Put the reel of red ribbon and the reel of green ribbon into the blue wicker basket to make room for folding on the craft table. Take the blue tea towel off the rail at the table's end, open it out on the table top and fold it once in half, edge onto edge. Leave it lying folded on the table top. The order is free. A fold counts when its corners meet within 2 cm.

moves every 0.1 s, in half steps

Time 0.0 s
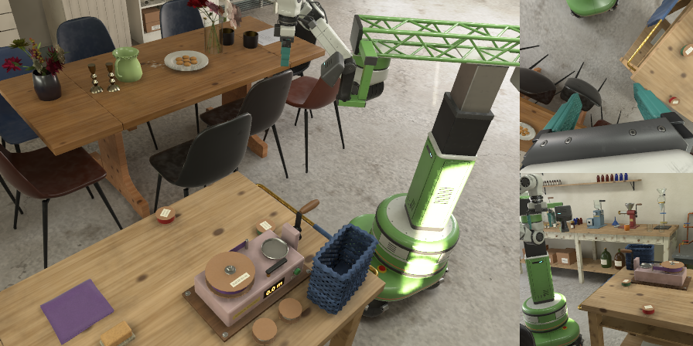C538 R535668633500600500495500400094e562649701

hold
R498500499
R490500494497504503500
R476500486491510506500e487512497
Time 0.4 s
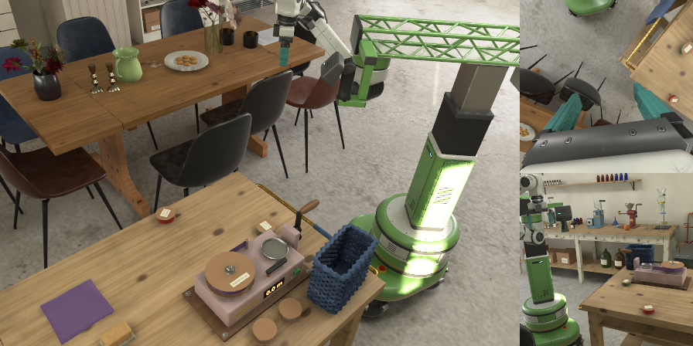C538 R534668633499600499494499400094e562649701

R461500475486518510500e477518491
R441500461481526513500e467522486
R426496453475532515500e462528481
R410496445469538514500e455536476
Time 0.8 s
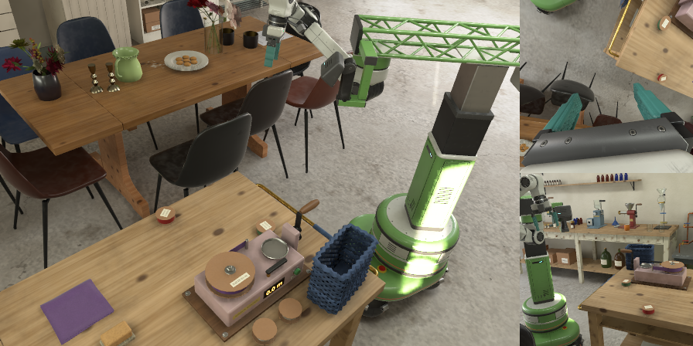C538 R519668624488598484474481405094e555654698

R395496436464546513500e449542470
R382496427458552513500e443548463
R372496419453556510500e441554455
R363500415448560507500e439560445
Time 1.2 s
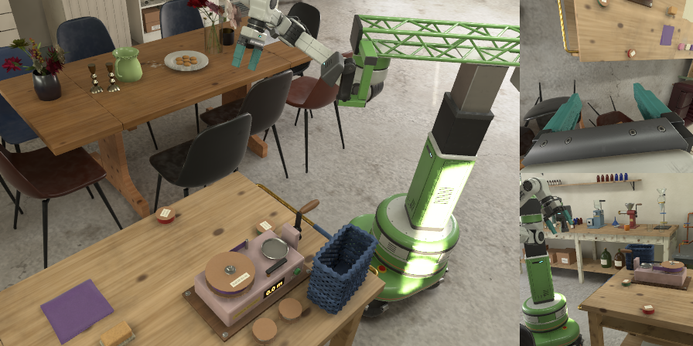C538 R494667608471588463443453433094e544663690

R354506411445564502500e439566437
R351516408443566496500e440570427
R350530406442566492500e444572417
R354548403441564488500e454578417
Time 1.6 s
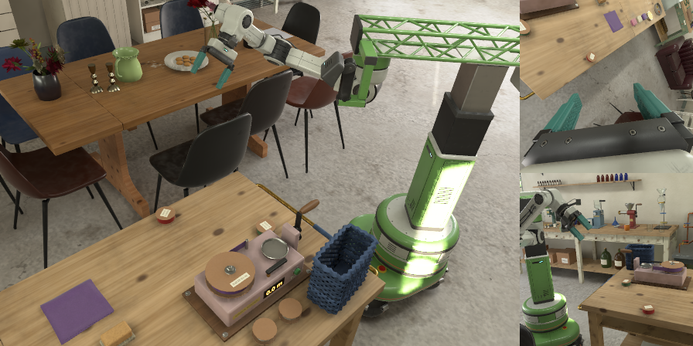C538 R462672588453571448421440489094e531678674

R362566403443564486500e458576408
R373584400448562482500e469576403
R389602398450558482500
R406620400454552483500e487580402
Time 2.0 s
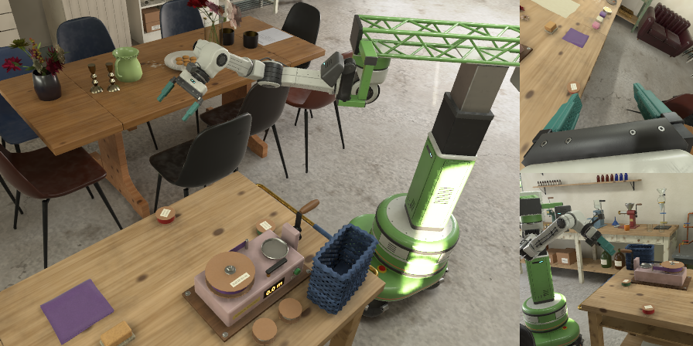C538 R436692567439559447421458545094e524693653

R426632403461548483500e495580400
R446642402465544484500e503572404
R466646407470538487500e508568411
R484640413475532490500e516564417
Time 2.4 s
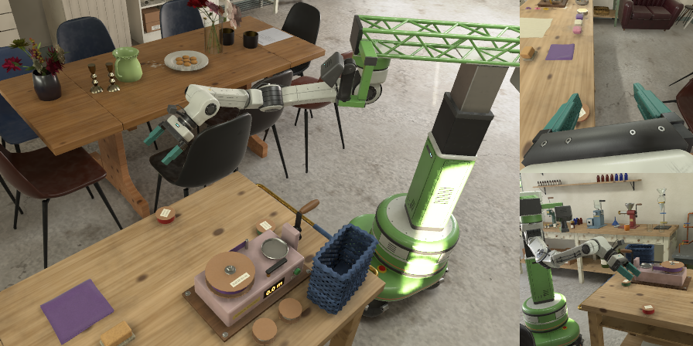C538 R426722547431555453435481574094e524708633

R498636420477528491500
R510626427482522492500
R519614437486516493500
R522598447488512495500
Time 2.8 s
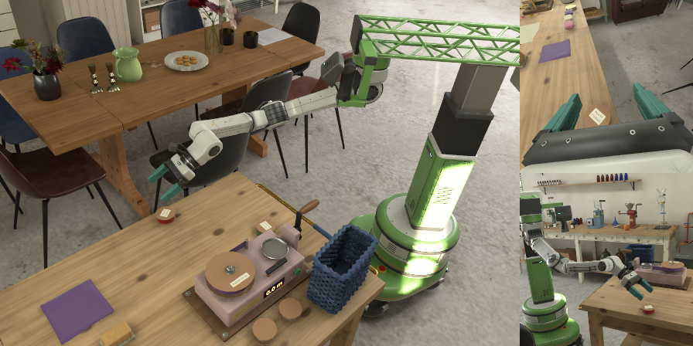C538 R429748532427553457446495584094e529718618

R521580460491510496500
R519560470493506498500
R515540480495504497500
R508522490
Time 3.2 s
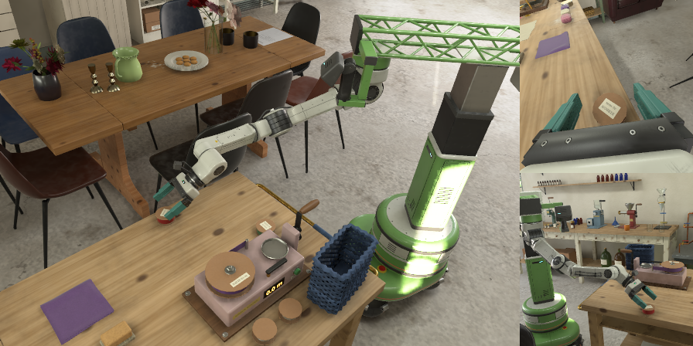C538 R432760526427553457450500587094e532723612

hold
R500498502
hold
hold
hold
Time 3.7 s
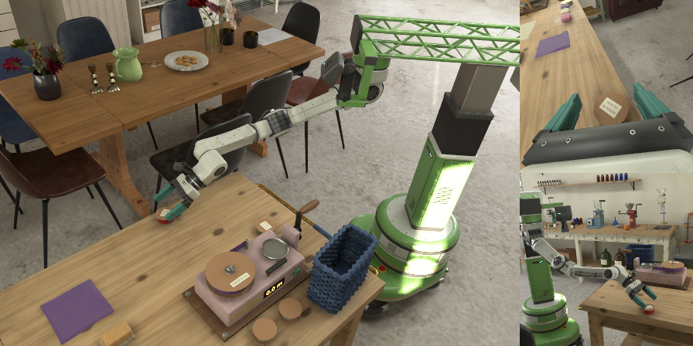C538 R432760526427553458450500587094e532723612

R502518501500500500496
R505536503
R505542505
R505534503
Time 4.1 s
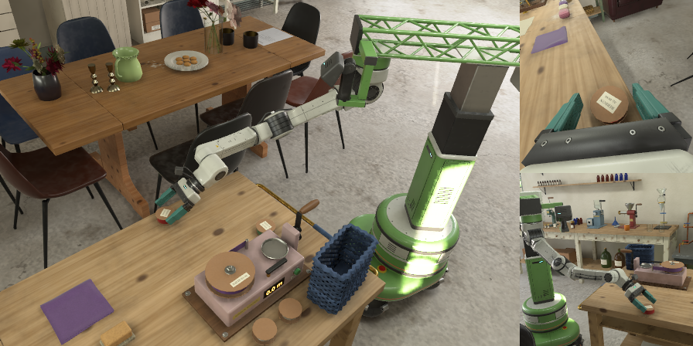C538 R433766526427553458450500587090e533726612

R502522501500500500496
hold
hold
R500498502500500500496
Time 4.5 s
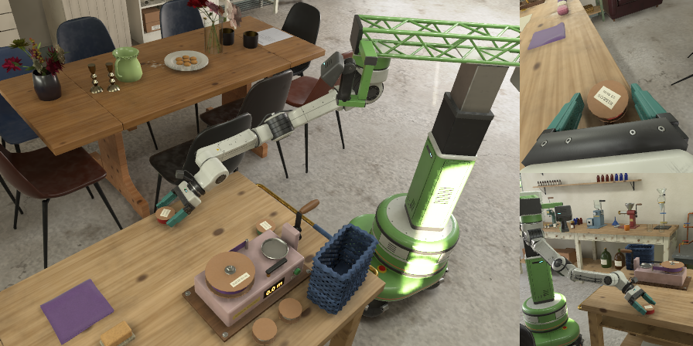C538 R433769526427553458450500587086e533727611

hold
R500500500500500500496
hold
R500498500500500500496
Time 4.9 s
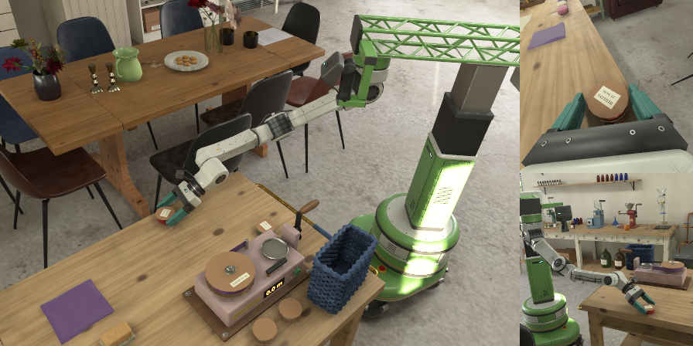C538 R433769526427553457450500587078e533727611

hold
R500498502500500500496
hold
R500500500500500500496
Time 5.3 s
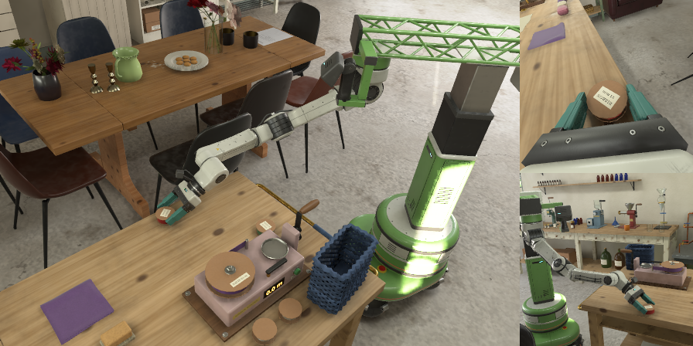C538 R433769527427553457450500587070e533727612

hold
R502500500500500500496
hold
R500500500500500500496
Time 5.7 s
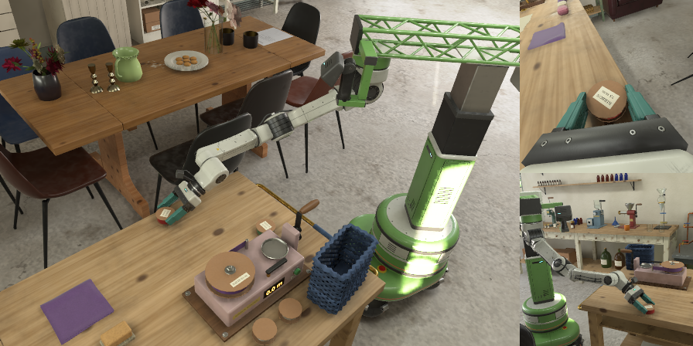C538 R433769527427553457450500587066e533727612

hold
hold
Re496492501
R500490500e496484501
R500476500e498474500
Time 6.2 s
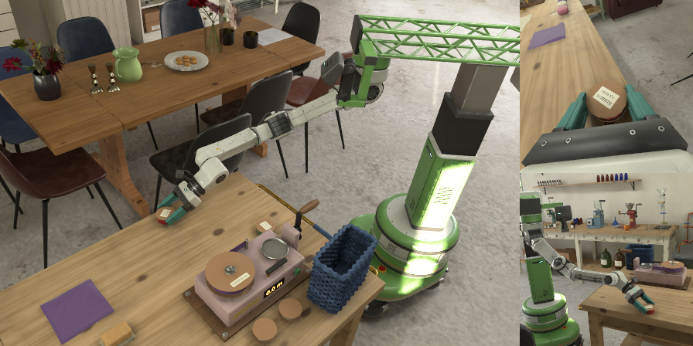C538 R433768527427553458450500587066e533725612

R502458500e500466502
R500448502e499458504
R500448502e499454502
R500452500e500454500
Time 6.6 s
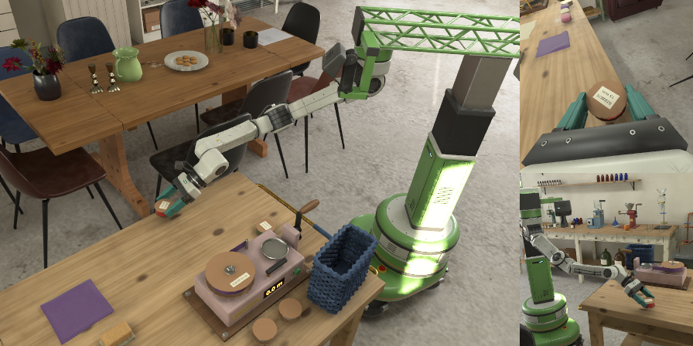C538 R433758527427553458450500587066e533717612

R501454498e500456500
R501458498e500460500
R500462500e500462500
R500466500e502464500
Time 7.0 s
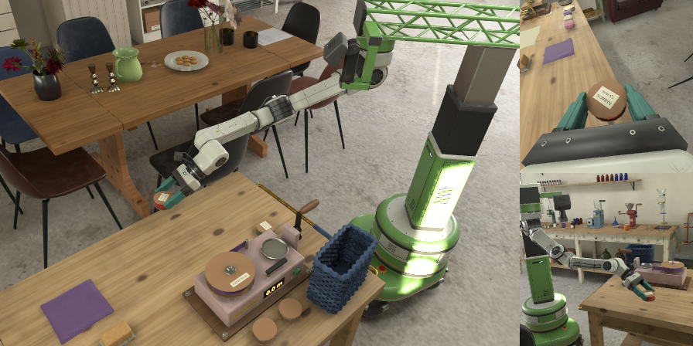C538 R433749527427553458450500587066e533708612

R500476500e503466495
hold
hold
hold
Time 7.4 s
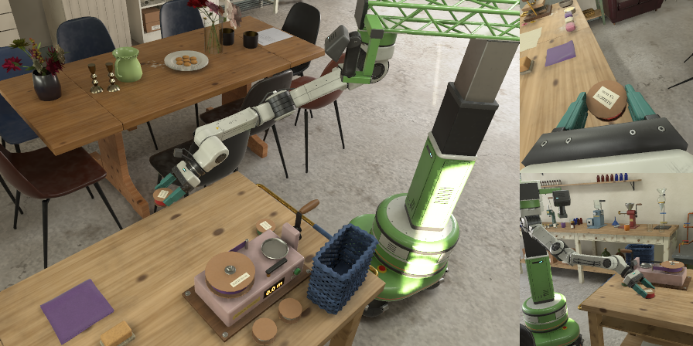C538 R433747527427553458450500587066e533704612

hold
hold
R517488494499502496500
R538476486496504491500
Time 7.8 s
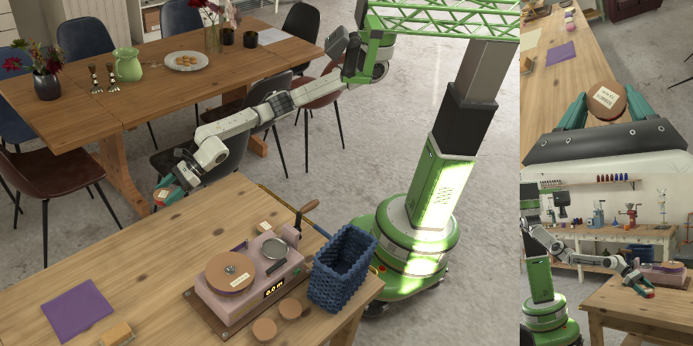C538 R434746526427554458450501587066e533704612

R560462475492508484500e495500522
R577454468491510480500e492492518
R588446463490510476500
R592446462487512474500
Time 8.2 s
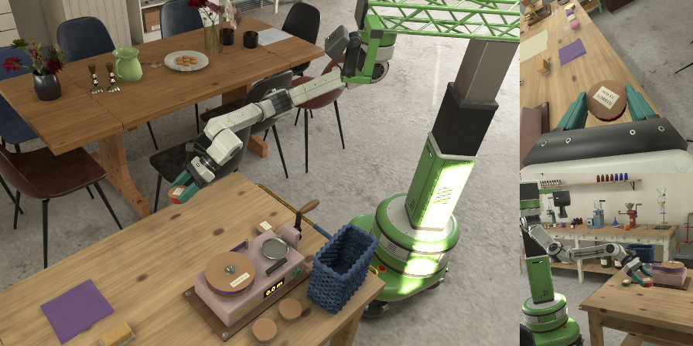C538 R450737520432561458457513589066e532704616

R591444460487512474500
R595448459487512472500
R597450461487512472500
R599452460487512472500
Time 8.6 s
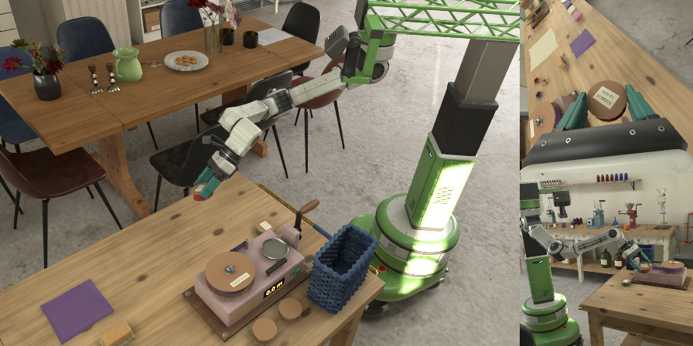C538 R470726512441569458470530591066e532703614

R600454462486512470500
R602456462486512469500
R602460462487512472500
R606462461490510476500
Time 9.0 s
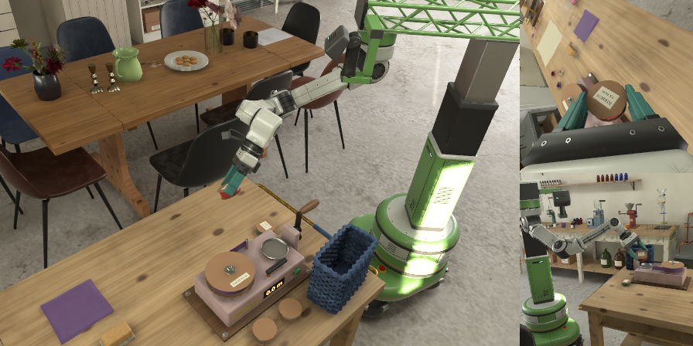C538 R491717504452575455486544589066e534701607

R607470465490510478500
R607474467488510478500
R609482468488510476500e523512461
R611486468490512476500e528516458
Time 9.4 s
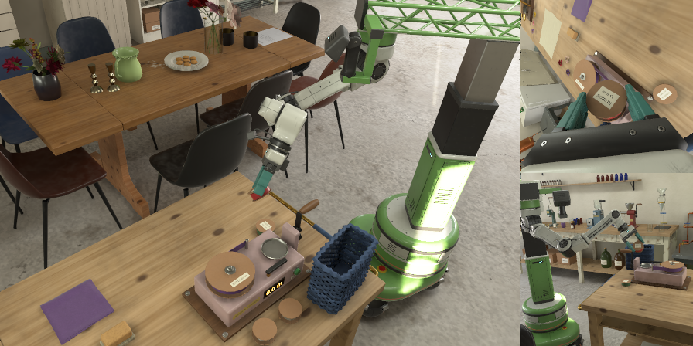C538 R514711497461579452500552585066e537702599

R610490464489512474500e535520452
R608494460487512474500e539522451
R604498455490514476500
R600502448496516476500
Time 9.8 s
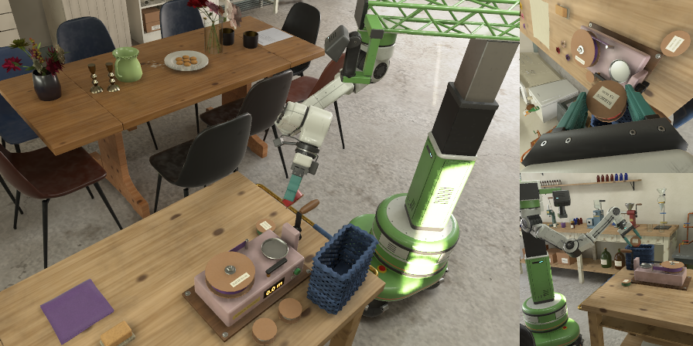C538 R535710490471581449517557581066e545705589

R594506441505520480500
R588512439514524482500
R582516434518528483500
R577518429518528483500
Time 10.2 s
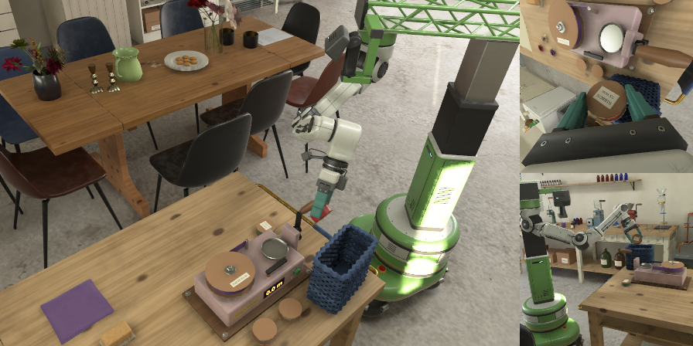C538 R556712475476589461541546579066e558697572

R571518428517526485500
R564516434515524486500
R551512448510518489500
R536508464506512492500e563456463
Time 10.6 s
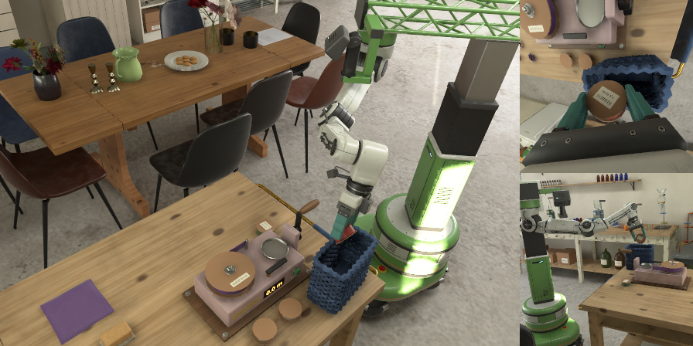C538 R570716461480595476558532575066e576683556

R516504482503506495500
R507502494
hold
hold
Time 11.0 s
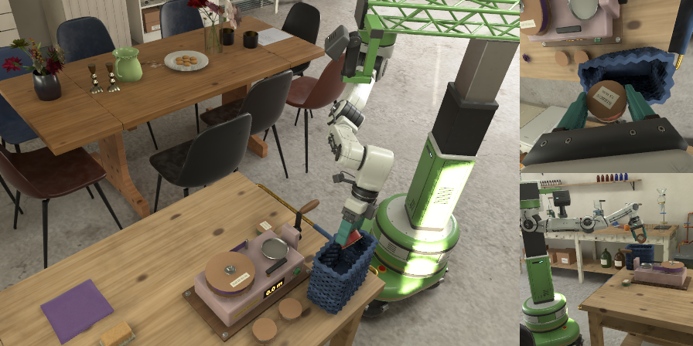C538 R573717459481596477561529574066e581680554

R500518498502502501500
R500542494504506501500
R500566494
R500580498502502501500e504514501
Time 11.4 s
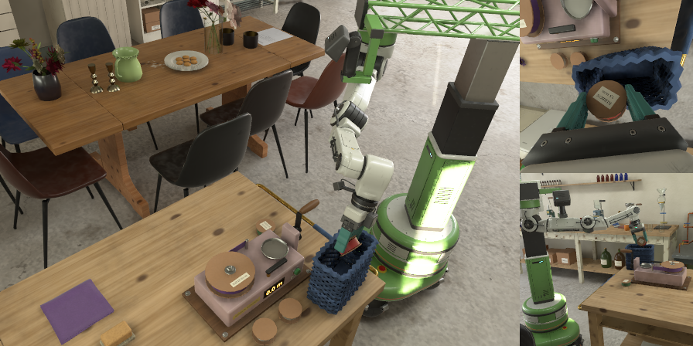C538 R573725458480596480563528573066e583680553

R495590503503502503500e500512502
R493588504e506518499
R495590503e512520497
R497588503500500502500e525518492
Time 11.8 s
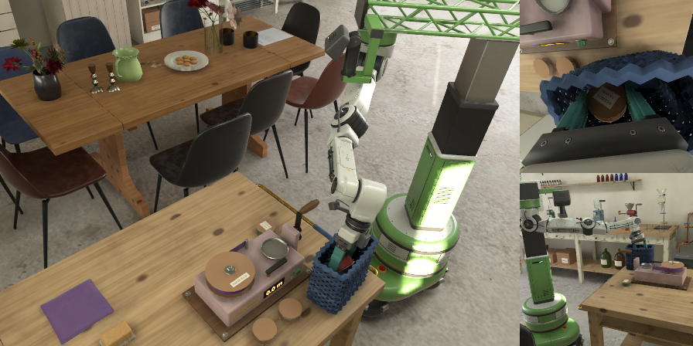C538 R572745459479596482563528572066e585684552

R497576503e529512491
R497562503e533508492
R496540501500500500500e531500492
R500526500e522494490
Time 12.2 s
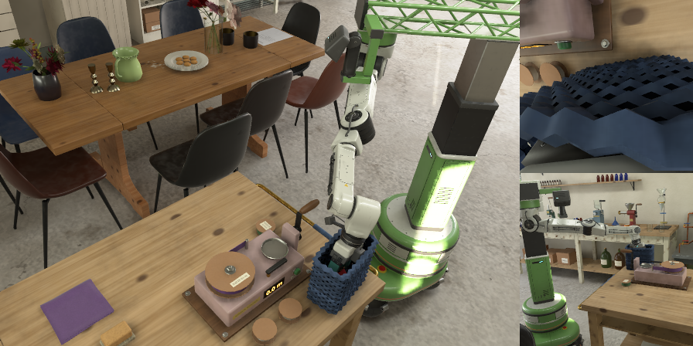C538 R571758459477596482563528572066e592685551

R504524501e510494498
R500518502500500502514e500500498
R499510502e498504500
Re498502499
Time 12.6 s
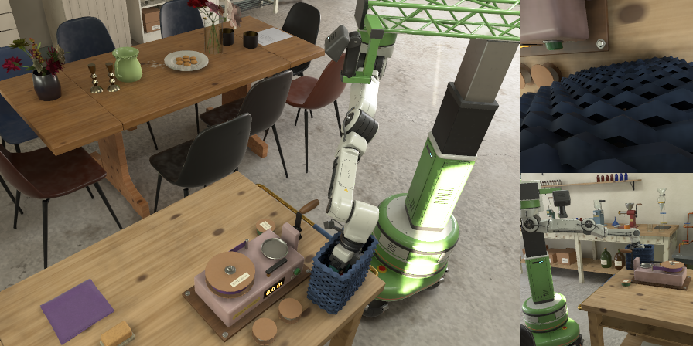C538 R571762459477596483563528573066e593685550

hold
hold
hold
hold
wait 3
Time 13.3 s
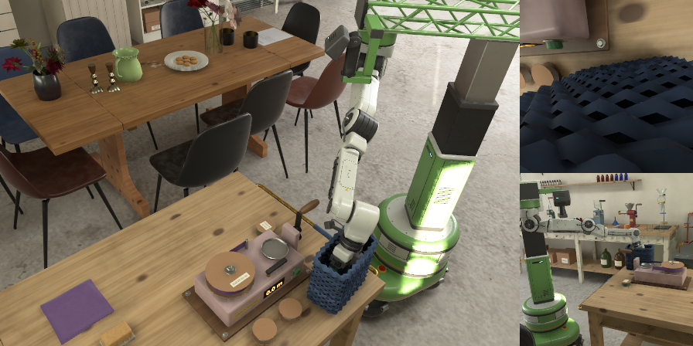C538 R571762459477596483563528573080e592685550

R500498500e494510501
Re493514504
hold
hold
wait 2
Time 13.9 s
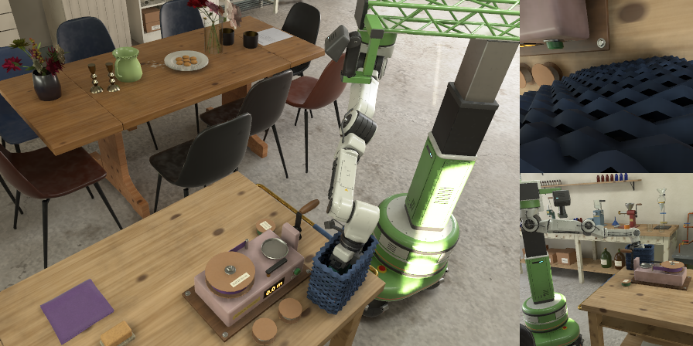C538 R571762459477596482563528573080e592687551

R498498500e503488497
Re503490497
R500486498e491512504
R501470498500500498500e476530512
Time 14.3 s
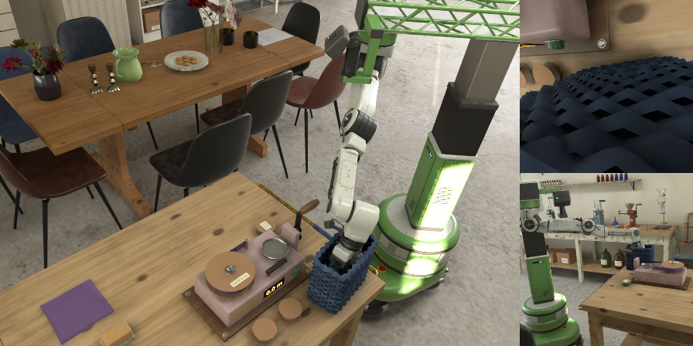C538 R571761459477596483563528573080e591687551

R502444500e469526516
R502418500498500499500e466506513
R502400500e471488509
R502392500498498499500e479472499
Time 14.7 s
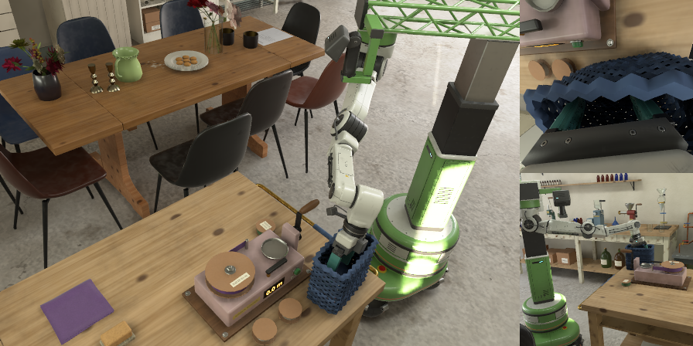C538 R571745459478596481563529572080e585689554

R504390499
R502388500498500499500
R489404515497500497500
R465428542499500496500e439500528
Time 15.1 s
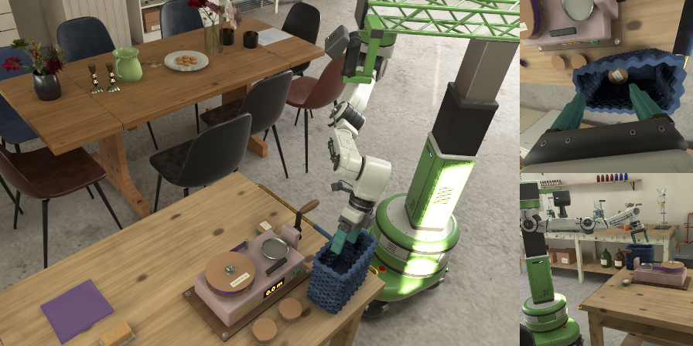C538 R571722459480596479563529572080e580682554

R445460568501500496500e409514548
R438482582501500496500e396518563
R433494587500500494500e397518574
R432498590500500494500e404512578
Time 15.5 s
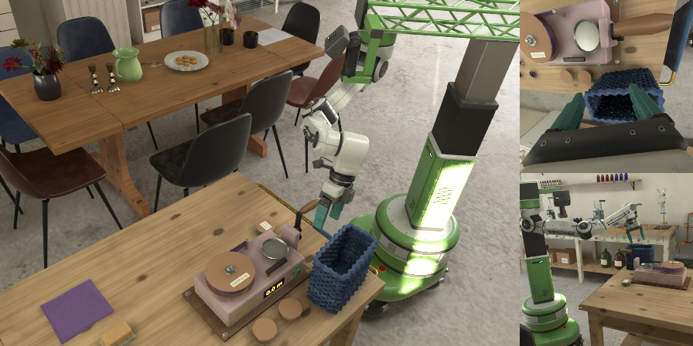C538 R558716475483596479564528572080e560685567

R432498590500500494500
R431496588500500494500e427512578
R431504586502500493500e437514578
R430512584e446518578
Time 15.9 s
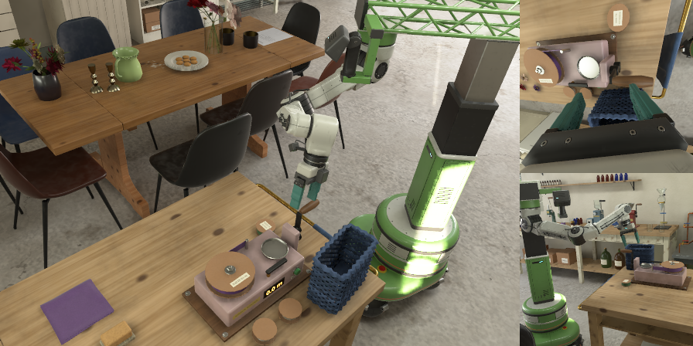C538 R544716494486597479565525572080e543688584

R433530579506502492500e456518571
R436548572514504488500e467508556
R440566563521504486500
R443576554523504486500
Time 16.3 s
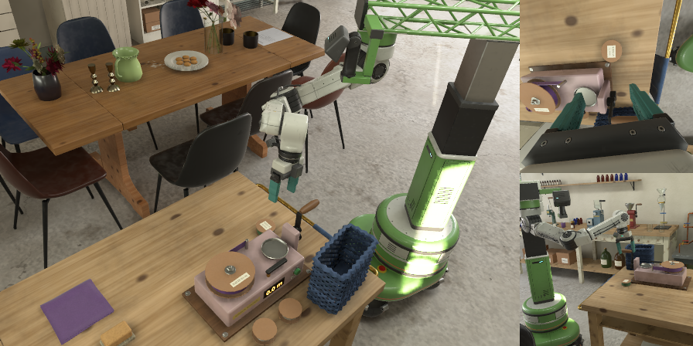C538 R530725509493599488568514572080e536691596

R451588543520502489504
R461596535515502492500
R475600525509502494511
R486598512
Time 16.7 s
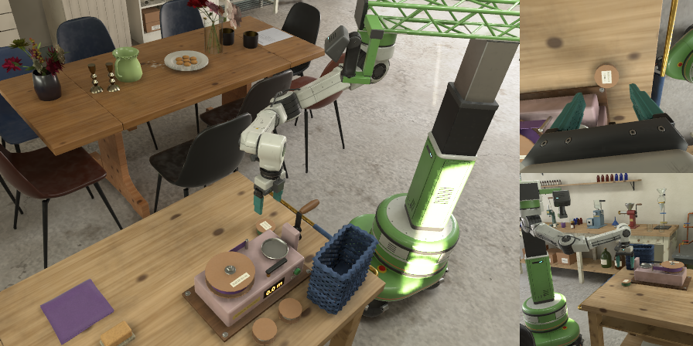C538 R522743517500600499569501572080e537698598

R495584503502500500513
R500560500
R500534500
R500514502
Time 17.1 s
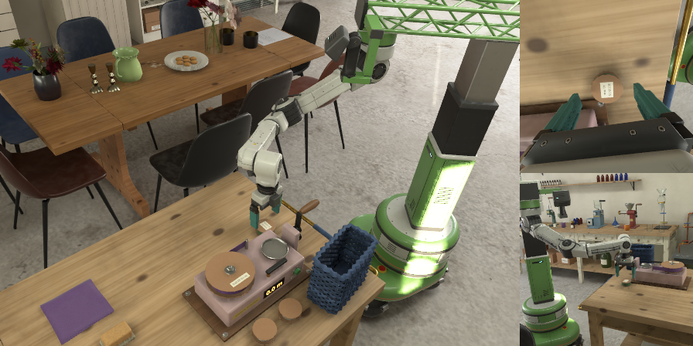C538 R520760518501600500569499572094e539703598

R500502500
hold
hold
R500510500500500500497
R500522500500500502496
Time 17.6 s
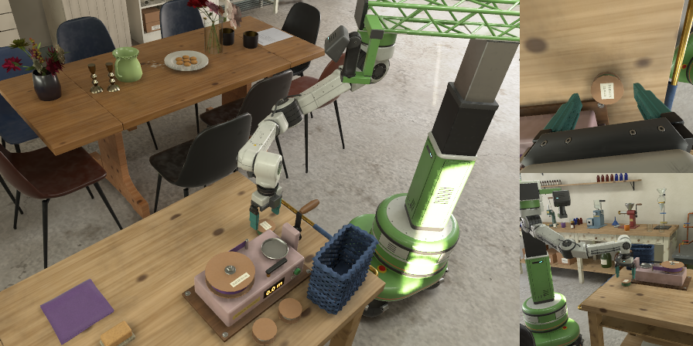C538 R520761518501600500569499572094e539704598

R499532502
R498536500
R498534500
R498524500498500500496
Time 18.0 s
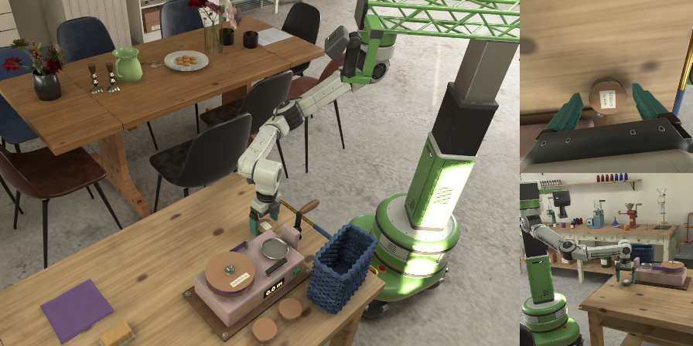C538 R520768518500600500569500572090e540707598

R498512500
R500504502
hold
R500498500500500500496
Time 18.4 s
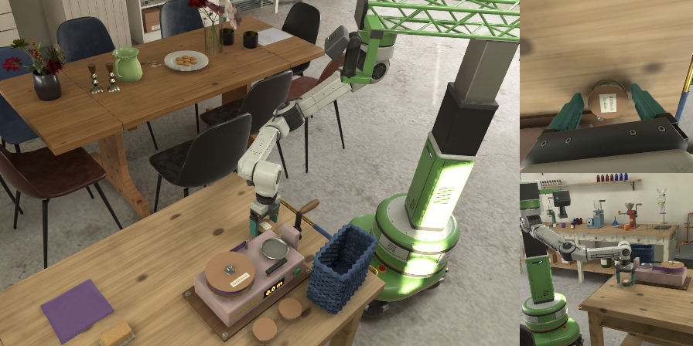C538 R520770518500600499569500572086e541708598

R500500500
R500500500500500500496
hold
R500498500500500500496
